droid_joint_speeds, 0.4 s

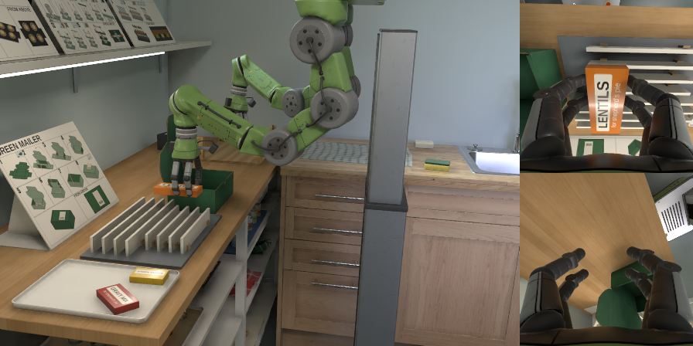R joints 36 -18 75 58 133 143 -54, 442 -412 1059, 14 9 -99, -82 57 -7, 59, tips 18 -38 146, 18 37 147, -18 38 147, -18 -37 146. L joints -12 -18 56 77 117 151 39, 445 117 1002, 0 0 -100, 1 100 0, 50, tips 18 33 146, 18 -33 146, -18 -33 146, -18 33 146. Torso joints 847. Base. Camera -40 1594 1477, 18 -95 -27, -98 -19 2

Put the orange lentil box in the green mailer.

[0.00, 0.01, 0.00, 0.00, 0.00, 0.00, 0.00, 0.53, 0.000, 0.000, 0.000, 0.000, 0.000, 0.000, 0.000, 0.000, 0.000, 0.000, 0.000, 0.000, -0.33, 0.13, -0.09, -0.02, -0.05, 0.06, 0.27, 0.72, 0.000, 0.000, 0.000, 0.000, 0.000, 0.000, 0.000, 0.000, 0.000, 0.000, 0.000, 0.000, 0.000, 0.000, 0.000, 0.000]
